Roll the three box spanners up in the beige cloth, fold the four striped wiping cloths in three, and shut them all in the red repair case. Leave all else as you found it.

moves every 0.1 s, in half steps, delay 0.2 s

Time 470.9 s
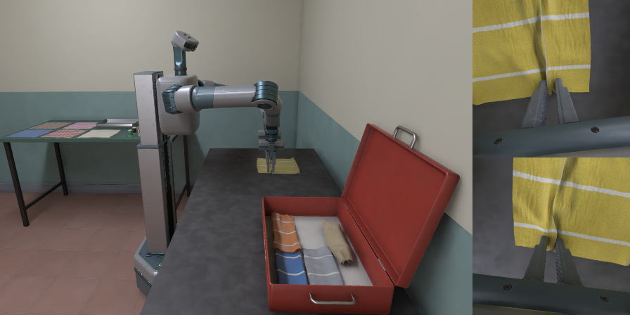C519 R543658657500600502600500495011e527546586 L546658709500600498400500505011e526574791

hold
L497500499500500500495
hold
hold
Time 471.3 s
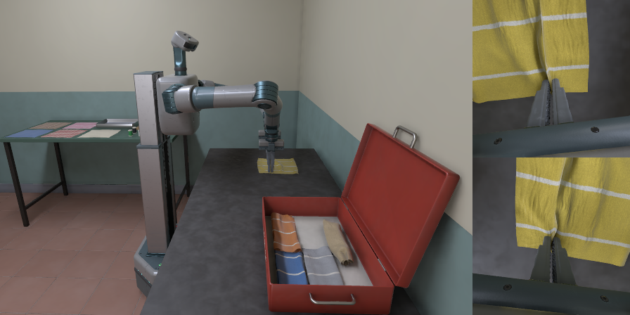C519 R543658657500600502600500495005e527546586 L546658709500600498400500505002e526574791

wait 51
R500492500 L500490500
R502482499 L502482499
R503472498502500499495 L502472499
R503466498 L502466499
R506452498 L505452497
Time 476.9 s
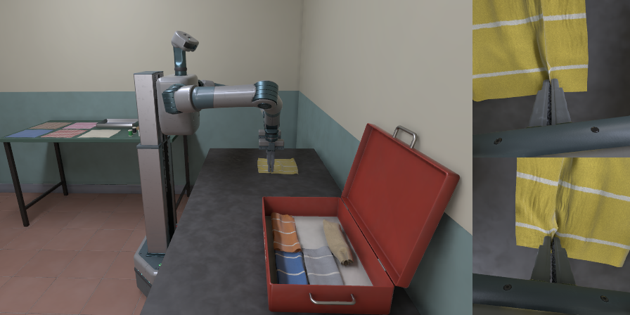C519 R543657657500600502600500495004e526544585 L546657709500600498400500505002e526573791

R509438496 L511436495e508460497
R514426493 L515426494e510450493
R514422493 L516422492e510450490
R514420493e487450495 L516420492
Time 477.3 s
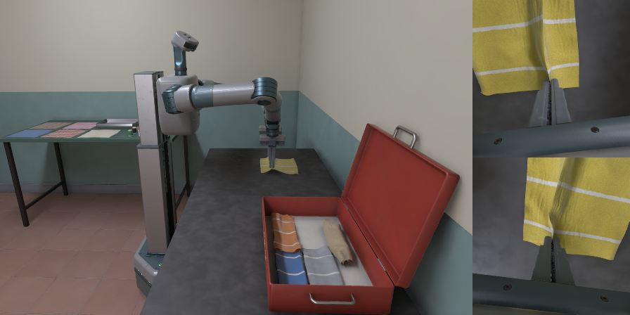C519 R545648657500600502600500495003e525539583 L547648708500600498400500505002e527567791

R514420493 L516418492
R516414492 L518414490
R518410488 L518412488
R519408485 L520408487
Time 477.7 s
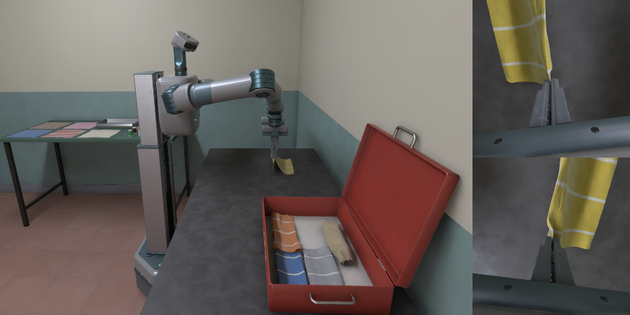C519 R548635656500600502600500495003e522530581 L551635707500600498400500505002e529559790

R519408485 L522406485
R519406485 L520406484
R520406487e482458495 L522406485
R518410488e483458500 L519410489
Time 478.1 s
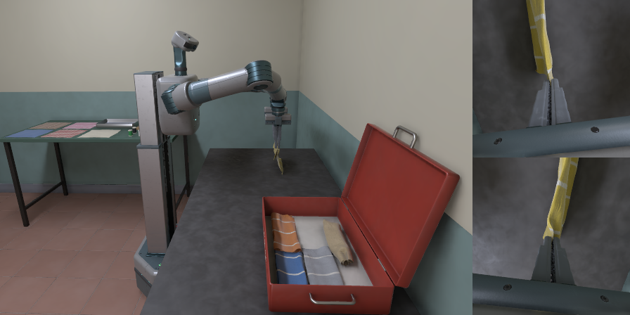C519 R551620653500600502600500495003e518522578 L554619705500600498400500505002e530551787

R520414491 L519414492
R520418494 L517416493
R522418493 L517418493
R522418493 L517418493
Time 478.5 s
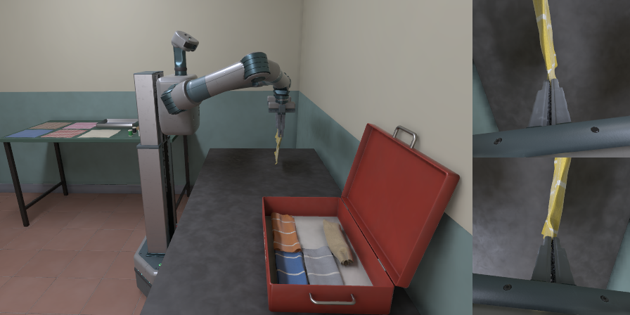C519 R555604651500600502600500495003e515515577 L558604703500600498400500505002e530542784

R518422495 L517422493
R512444497 L511444495
hold
hold
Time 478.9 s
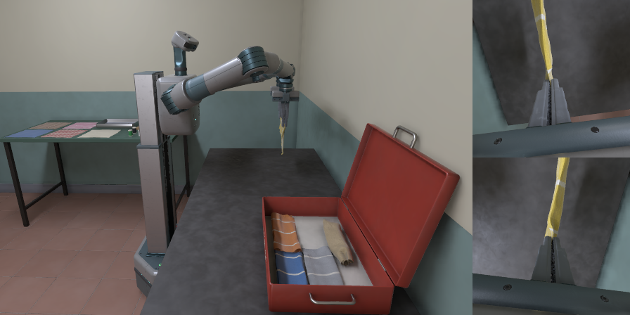C519 R559590650500600502600500495003e513511578 L562590702500600498400500505002e530536781

hold
hold
hold
hold
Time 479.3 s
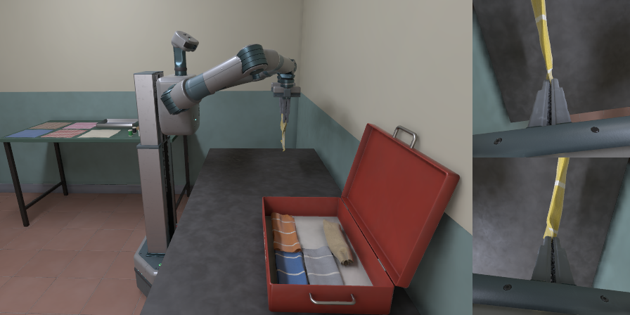C519 R559589650500600502600500495003e513510578 L562589702500600498400500505002e530535780

hold
R500500500 L498500501
hold
hold
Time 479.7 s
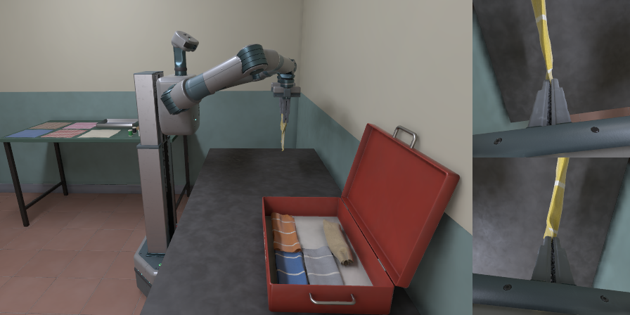C519 R559589650500600502600500495003e513510578 L562589702500600498400500505002e530535781

hold
L498498501
hold
hold
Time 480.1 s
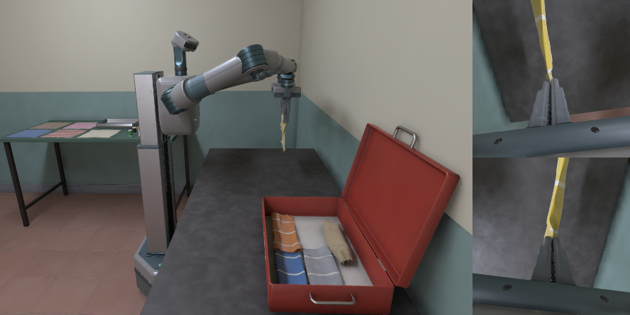C519 R560589650500600502600500495003e513511578 L562589702500600498400500505002e530535781

hold
B499496500
B498490500
R498498497 B497484500
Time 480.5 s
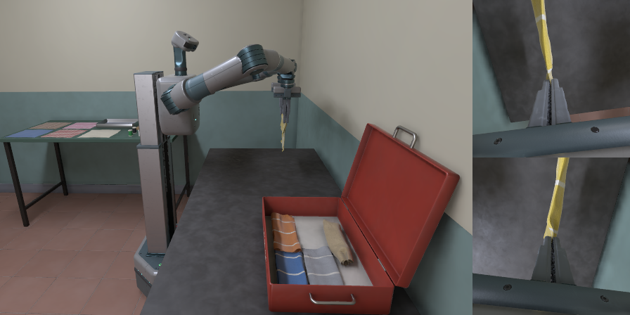C519 R560589650500600502600500495003e513511578 L562589702500600498400500505002e530535780

B495477500
B494470500
B493464500
B492460499
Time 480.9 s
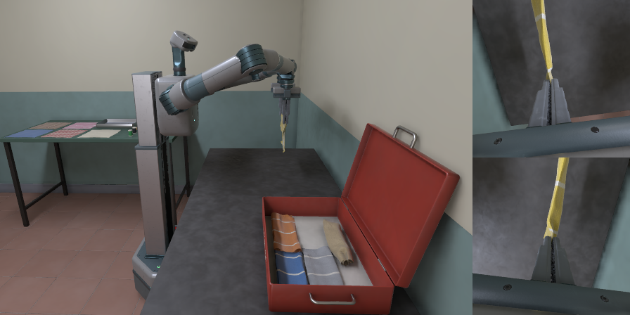C519 R558589643500600502600500495003e510511568 L560589695500600498400500505002e528535771

B490454499
B489449500
B488444500
B488440500
